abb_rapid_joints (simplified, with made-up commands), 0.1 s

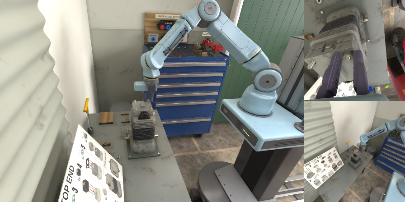R joints 36 50 43 98 154 -59 136, 592 -81 251, 0 0 -100, -100 9 0, 21. Torso joints 574. Camera 746 663 691, -18 -84 -51, -98 18 5
MoveAbsJ [36.2,49.5,42.9,97.6,153.7,-58.8,136.0], v10, fine, tool0;
g_MoveTo 21.2;
Set_torso [574.4];

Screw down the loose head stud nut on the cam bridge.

MoveAbsJ [40.6,53.1,50.6,97.2,148.2,-64.1,115.1], v400, fine, tool0;
